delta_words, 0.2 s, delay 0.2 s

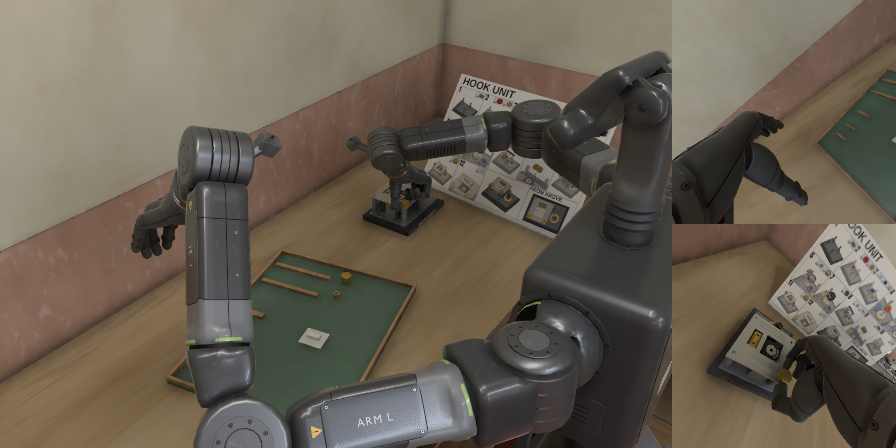R 152 780 1258, 0 100 0, 65 0 76, 11, tips 17 29 107, 19 66 108, 7 44 72, -9 40 64, -21 39 58. L -209 520 706, 0 100 0, 78 0 -63, 96, tips 15 12 123, 21 -106 124, 4 -106 125, -13 -107 122, -28 -104 102. Base. Camera 845, -1 55 84, 100 1 0

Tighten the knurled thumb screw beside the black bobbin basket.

R right 2 away 1 ccw 43 close 1t500500500i499500500m500500500r500500500l500500501 L right 0 B500500500
